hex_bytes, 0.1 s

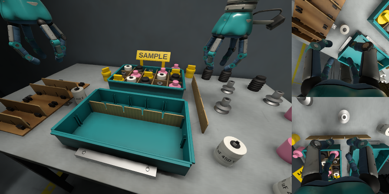R 223 116 329, 0 100 -1, -86 0 -51, 46, tips 0 -30 123, 30 0 123, 0 29 123, -29 0 123. L -268 86 308, -1 100 1, 40 0 91, 56, tips 0 35 123, 34 0 123, 0 -34 123, -34 0 123. Base. Head 14 37. Camera 282, 0 60 80, 100 0 0

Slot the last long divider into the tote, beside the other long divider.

78E8148E47FD8087D2A178008008008008008008008008008008008008008008008008008008E9800800800800800800800800800800800800800800800800800
